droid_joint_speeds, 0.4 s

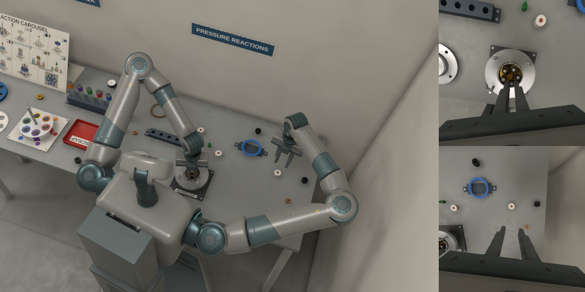R joints 120 55 -105 110 -71 94 -124, 537 -320 201, -1 0 -100, -4 -100 0, 36. L joints 119 10 -109 134 103 -61 142, 354 -1 85, 0 0 -100, 44 -90 0, 14. Torso joints 586. Base. Camera -421 -423 1623, 52 21 -83, 46 -89 6

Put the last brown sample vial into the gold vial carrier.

[0.00, 0.00, 0.00, 0.00, 0.00, 0.00, 0.00, 0.72, 0.03, 0.01, 0.03, -0.01, 0.06, -0.03, -0.03, 0.78, 0.000, 0.000, 0.000, 0.000]
